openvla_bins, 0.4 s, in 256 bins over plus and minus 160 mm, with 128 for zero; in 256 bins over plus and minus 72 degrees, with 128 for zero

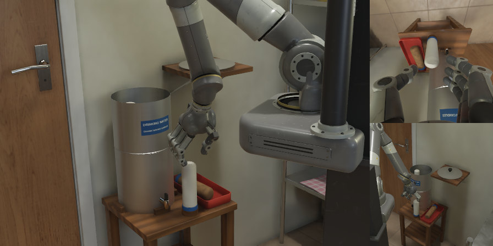R 24 93 1667, -14 79 60, -89 17 -43, 66, tips 0 -46 176, 30 43 178, 0 43 178, -30 43 178. Base. Camera 1356, -3 -95 -32

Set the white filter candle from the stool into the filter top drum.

124 152 146 128 128 128 111 128 128 128 128 128 128 128 128 128 128 128 128 128 128 128
